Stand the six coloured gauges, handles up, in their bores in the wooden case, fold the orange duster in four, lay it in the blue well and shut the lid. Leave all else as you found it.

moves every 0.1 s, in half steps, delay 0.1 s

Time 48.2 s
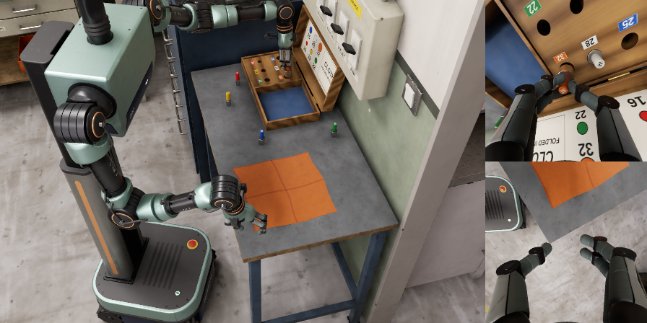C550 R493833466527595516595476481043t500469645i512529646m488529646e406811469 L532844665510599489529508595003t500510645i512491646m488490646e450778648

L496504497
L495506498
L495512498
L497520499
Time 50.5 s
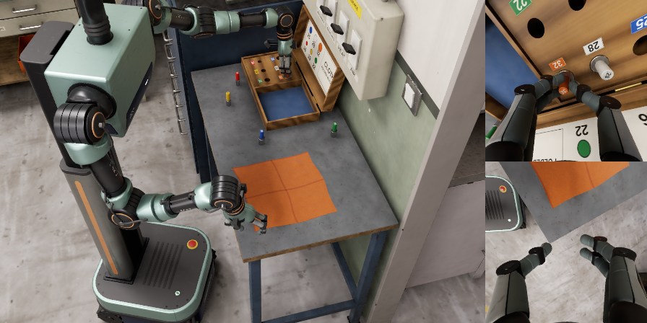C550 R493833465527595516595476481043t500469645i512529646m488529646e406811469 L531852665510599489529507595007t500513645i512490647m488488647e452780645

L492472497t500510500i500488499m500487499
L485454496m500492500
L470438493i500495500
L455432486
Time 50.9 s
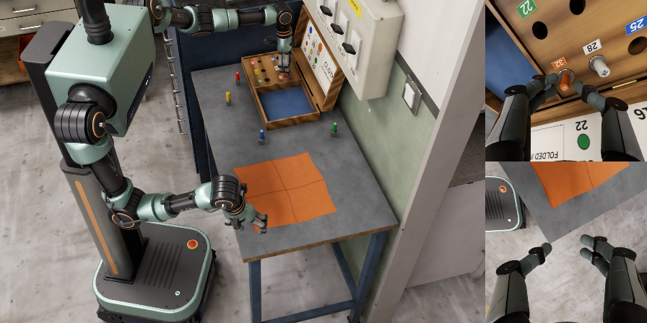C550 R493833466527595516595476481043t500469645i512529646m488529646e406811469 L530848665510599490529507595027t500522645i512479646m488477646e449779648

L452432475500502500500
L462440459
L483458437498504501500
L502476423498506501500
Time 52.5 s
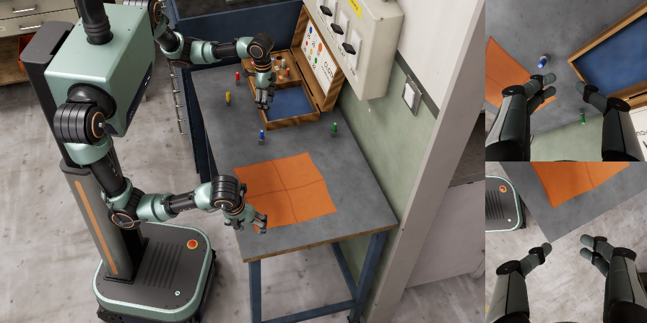C550 R493833465527595516595476481043t500469645i512529646m488529646e406811469 L508834595510599490543505590030t500524645i512477647m488477647e432802628

L473558449
L484550468500502500500
L493528486
hold
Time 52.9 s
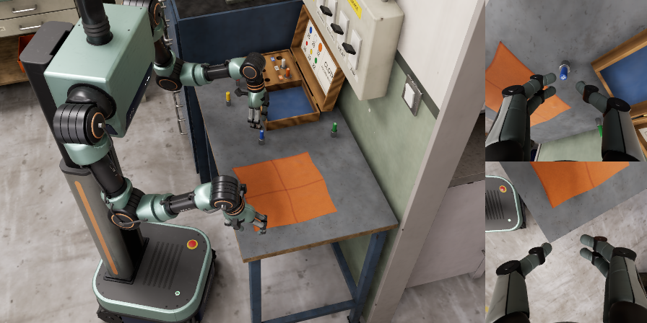C550 R493833465527595516595476481043t500469645i512529646m488529646e406811469 L503844584510599489544505590030t500524645i512477647m488477647e424810611

hold
L498498501
hold
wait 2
L501498502
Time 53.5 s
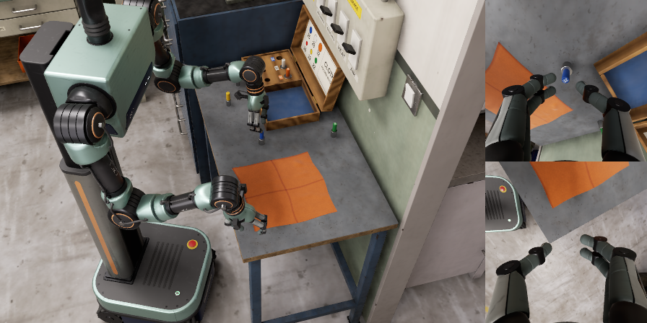C550 R493833465527595516595476481043t500469645i512529646m488529646e406811469 L503846583510599489545505589030t500524645i512477647m488477647e423810610

hold
hold
hold
L497510499t500496500i500504500m500504500
L497522499i500505500m500505500
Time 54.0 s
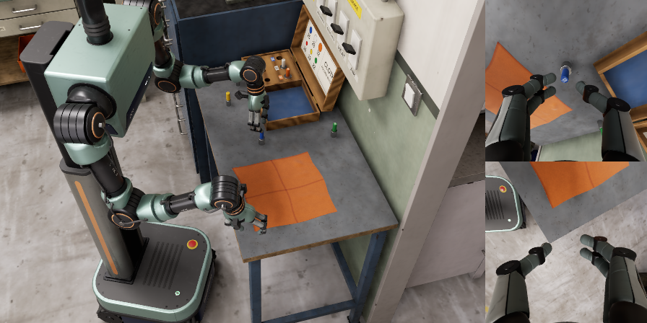C550 R493833465527595516595476481043t500469645i512529646m488529646e406811469 L503846583510599489545505589030t500524645i512477647m488477647e424810611

L498530496500502500500t500495500i500505500m500505500
L501528497t500495500i500505500m500505500
L502526499t500496500i500505500m500505500
L502522499t500496500i500505500m500505500
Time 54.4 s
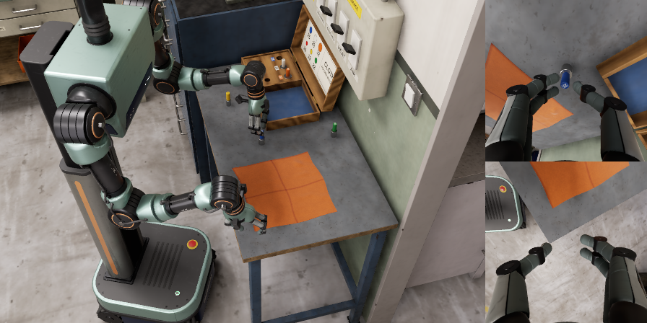C550 R493833465527595516595476481043t500469645i512529646m488529646e406811469 L503851583510599489545505589019t500518645i512482647m488482647e422811609

L499512498t500496500i500505500m500505500
Lt500496500i500505500m500505500
Lt500496500i500505500m500505500
Lt500498500i500506500m500506500
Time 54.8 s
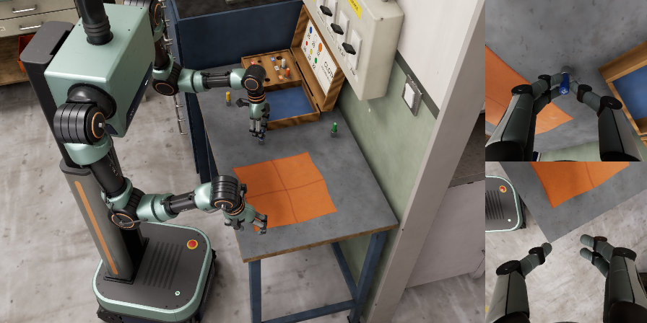C550 R493833465527595516595476481043t500469645i512529646m488529646e406811469 L504855583510599489545505589008t500513645i512488647m488488647e422811608

Lt500501500i500506500m500501500
Lt500497499i500502499m500503499
Lt500492497i500503498m500505497
Lt500490496i500504497m500507497
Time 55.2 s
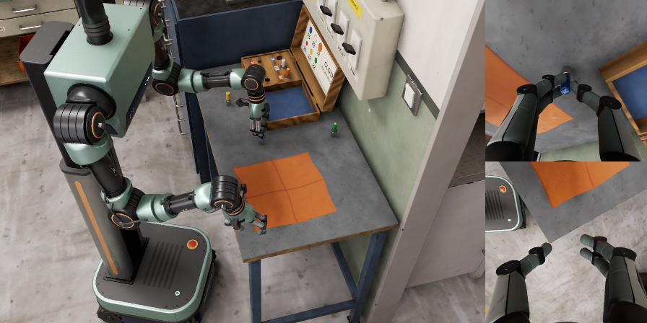C550 R493833465527595516595476481043t500469645i512529646m488529646e406811469 L503855583510599489545505589006t500514646i512492647m488490647e422811608

hold
Li500505498
L498494501
L498488501
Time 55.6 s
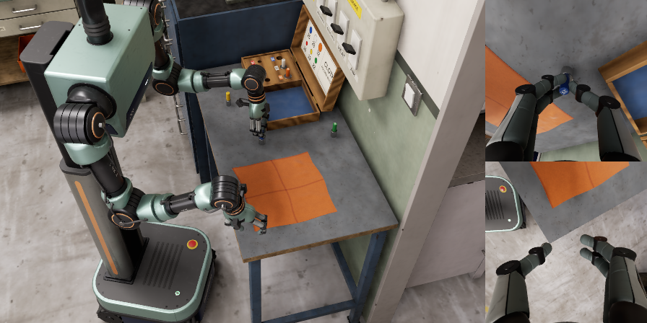C550 R493833465527595516595476481043t500469645i512529646m488529646e406811469 L504855583510599489545505589003t500512645i512492646m488490647e422811608

L500466504500498500500
L501442511500496500500
L503422525500492500500
L509412540500490500500
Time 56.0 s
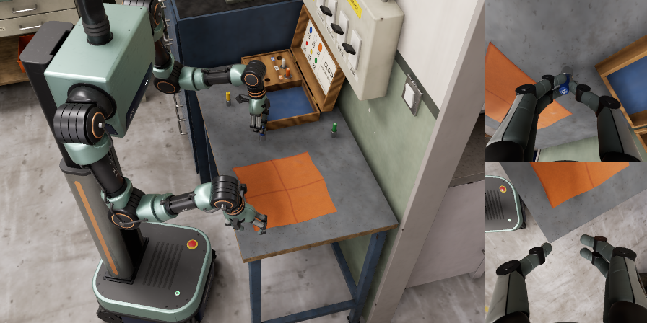C550 R493833465527595516595476481043t500469645i512529646m488529646e406811469 L504849584510599489544505590003t500512645i512492646m488490647e423810610

L521420557500484500500t500491497i500506498m500508497
L533440568500480500500t500490496i500507497m500509496
L548470581500476500500t500489495m500510496
L560488591500472500500
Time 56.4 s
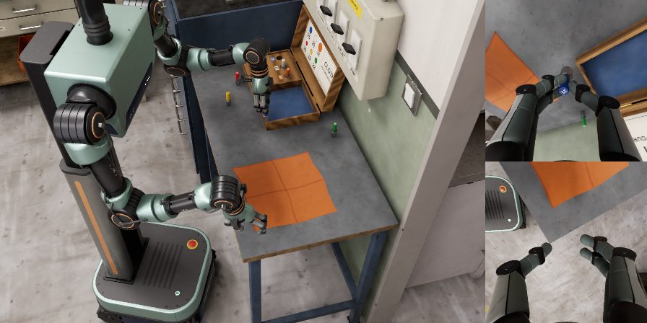C550 R493833465527595516595476481043t500469645i512529646m488529646e406811469 L508833595511599491534505594003t500511645i512493646m488490647e432803627

L570496602500468500500
L572496607500466500500t500490496i500504499
L576496610499466498500
L574496611499466498500
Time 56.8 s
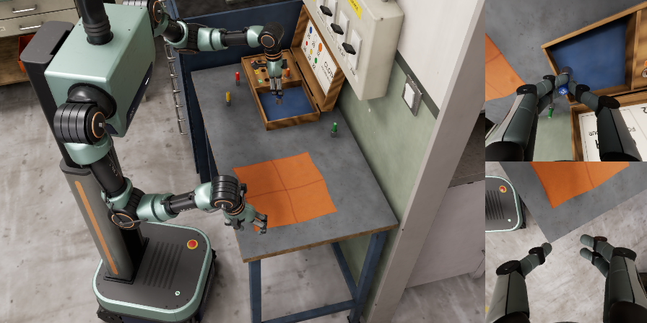C550 R493833465527595516595476481043t500469645i512529646m488529646e406811469 L522832615512599493513505599001t500511645i512495646m488490647e440792640

L564498618502462499500
L547498619502460499500
L525496628502454499500
L499496630502452499500
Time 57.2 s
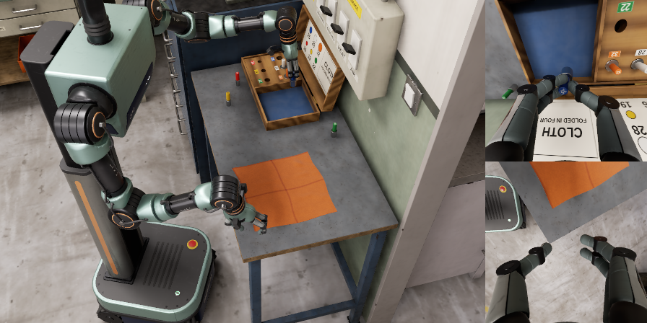C550 R493833465527595516595476481043t500469645i512529646m488529646e406811469 L535832640514599496487506599001t500510645i512495646m488490647e448784644

L467496628502450499500
L443496621502452499500
L427496614502452499500
L420496606502454499500
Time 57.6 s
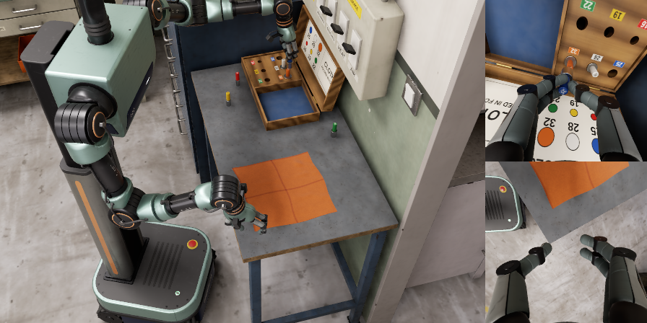C550 R493833466527595516595476481043t500469645i512529646m488529646e406811469 L530832666514599501454505588001t500510645i512495646m488490647e443773655

L430500590502458499500
L449506578502464499500
L485520561500470500500
L516532546500476500500i500503498m500511495
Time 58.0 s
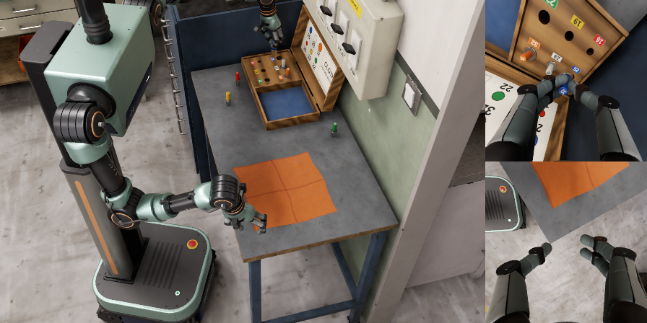C550 R493833466527595516595476481043t500469645i512529646m488529646e406811469 L517833686513599507429505571001t500510645i512495646m488490647e433756667

L533540526500484500500
L537536513500490500500
L528522502
hold
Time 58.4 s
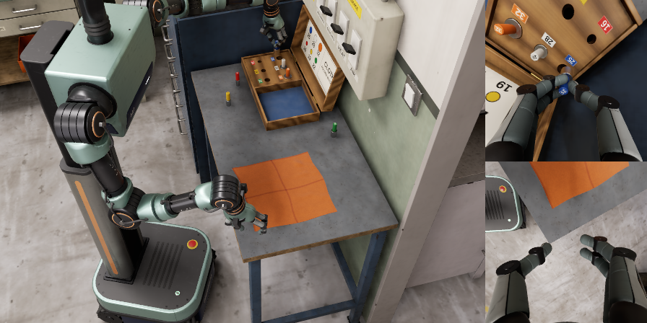C550 R493833466527595516595476481043t500469645i512529646m488529646e406811469 L522841694513599508420506560001t500510645i512494645m488490647e442769658

L500496496
hold
hold
L498502496499500498500
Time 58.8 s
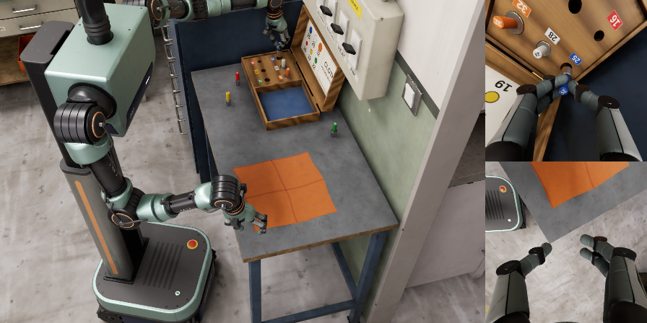C550 R493833466527595516595476481043t500469645i512529646m488529646e406811469 L524842694512599508420505560001t500510645i512494645m488490647e445771655

L498510496496500497500
L496512495496500497500
L496506497
L496504497
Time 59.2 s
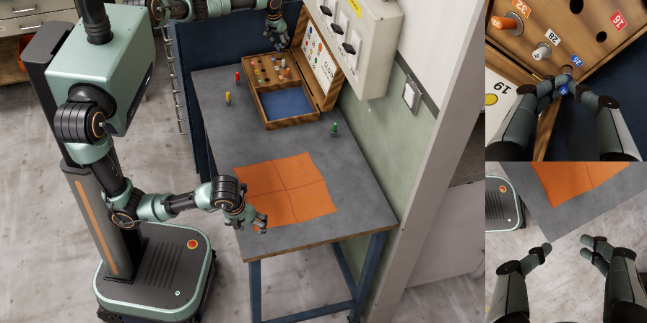C550 R493833466527595516595476481043t500469645i512529646m488529646e406811469 L524844693514599506420507560001t500510645i512494645m488490647e445771655

L496506497i500502500m500512495
L496512497
L497518499
L497522499
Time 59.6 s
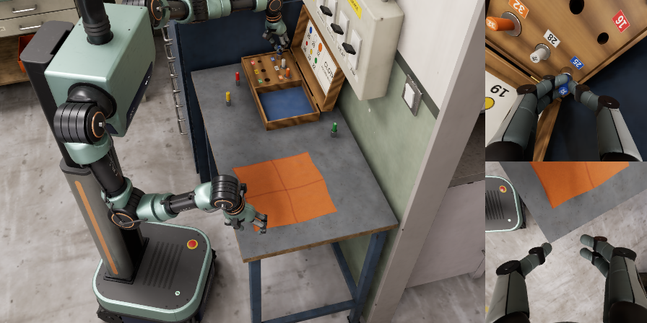C550 R493833466527595516595476481043t500469645i512529646m488529646e406811469 L524847693514599506420508560001t500510645i512494646m488490647e446772654

L497522499
L496516497500500500500
L499508498
hold
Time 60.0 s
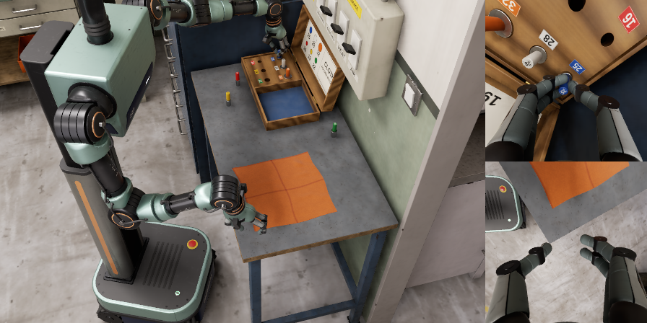C550 R493833466527595516595476481043t500469645i512529646m488529646e406811469 L524852693514599506420508560001t500510645i512494646m488490647e448774652

L496498497
hold
hold
L497500499t500491496m500511495
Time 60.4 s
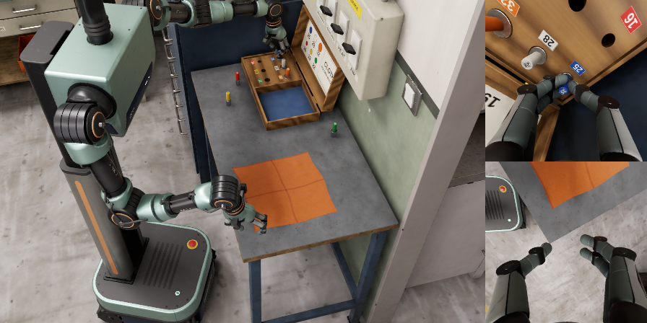C550 R493833465527595516595476481043t500469645i512529646m488529646e406811469 L524852693514599506420508560001t500510645i512494646m488490647e448774651

L497502499t500496498i500501499m500505498
Lt500501500i500499500m500499500
L496500497t500502500i500498500m500498500
L496498497t500503500i500496500m500497500
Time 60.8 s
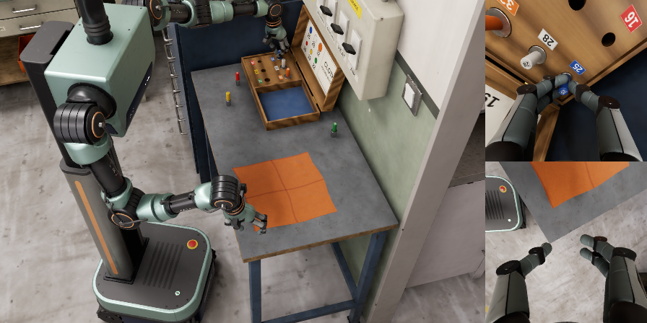C550 R493833465527595516595476481043t500469645i512529646m488529646e406811469 L524852694514599506420508560003t500511645i512494646m488489647e449774651

L497492499t500504500i500495501m500497500
L493474499t500509500i500486501m500491500
L485454496t500510500i500483501m500489499
L468438493501504497500i500488500m500492499
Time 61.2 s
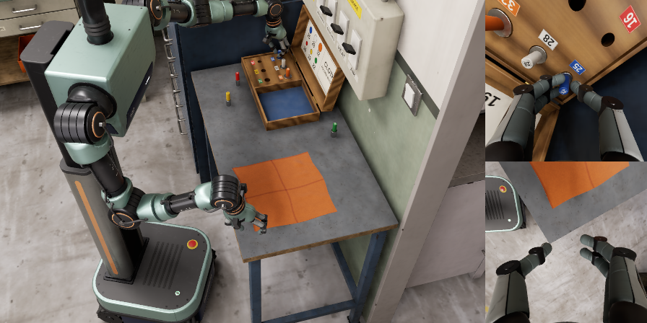C550 R493833466527595516595476481043t500469645i512529646m488529646e406811469 L523851693514599506420508560013t500517645i512488646m488484647e447774652

L455434491501506497500i500495500
L459438480499508498500m500499500
L473444471499510498500
L491454458499512498500
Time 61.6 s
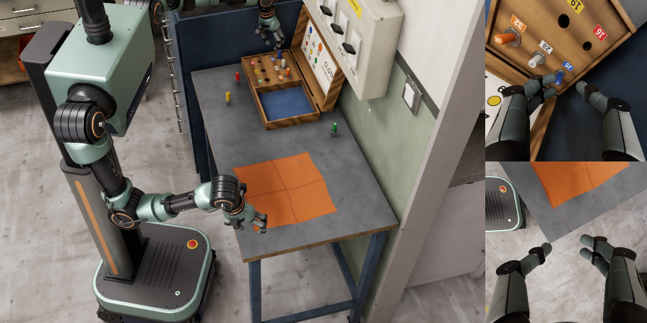C550 R493833466527595516595476481043t500469645i512529646m488529646e406811469 L517839692515599506422508563030t500524645i512477646m488477646e434762664

L515472444501516497500
L536484429502520495500
L558492414502524495500
L570496406502526495500
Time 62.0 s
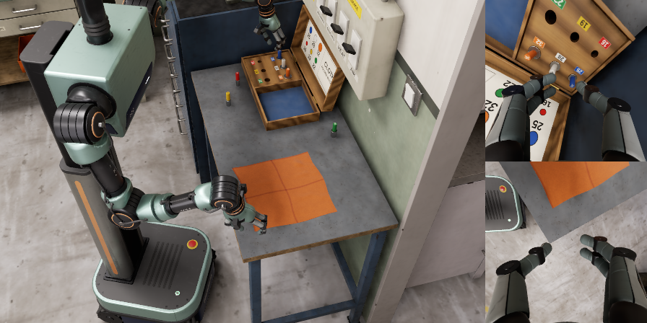C550 R493833465527595516595476481043t500469645i512529646m488529646e406811469 L519833681518598505430509571030t500524645i512477646m488477646e433754667

L578498395504528494500
L573496395505530493500
L570496388505530491500
L561496388503530492500
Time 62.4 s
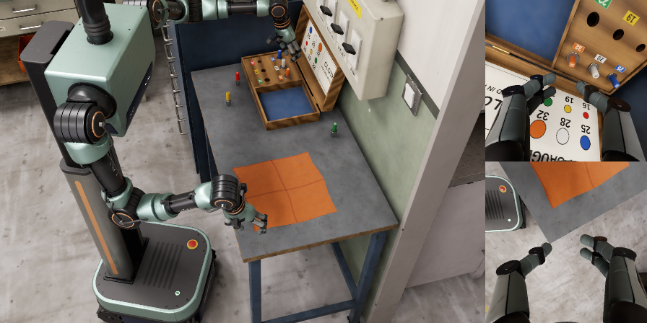C550 R493833466527595516595476481043t500469645i512529646m488529646e406811469 L535833661523597503446510583030t500524645i512477646m488477646e442775654

L550498384503530492500
L543498379505530491500
L535498376505532491500
L524496372504532494500
